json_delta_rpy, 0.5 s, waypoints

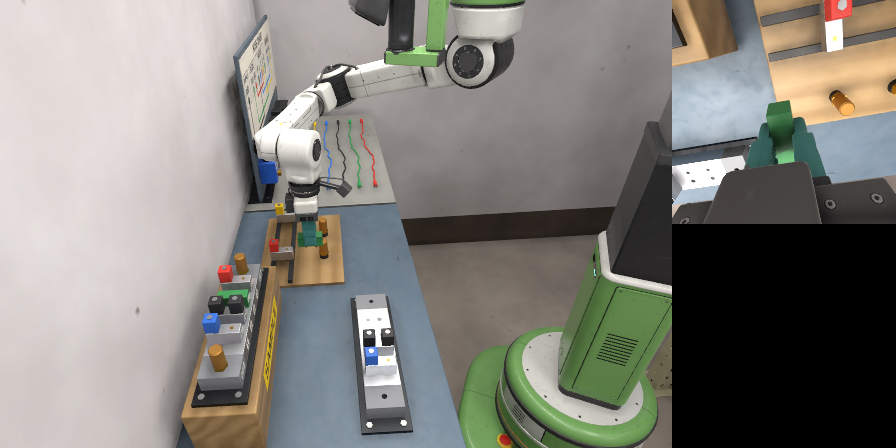R 622 273 1004, 0 0 -100, 44 -90 0, 21. Base. Camera 212 954 1576, 37 -74 -56, -91 -42 -5

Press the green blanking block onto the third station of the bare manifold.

{"arm": {"position": {"x": -162.0, "y": 102.7, "z": -0.4}, "rotation": {"roll": 0.2, "pitch": 0.1, "yaw": 0.0}, "grip": 0.00}, "base": {"forward": 0.3, "left": -0.1, "turn_left": 0.0}}
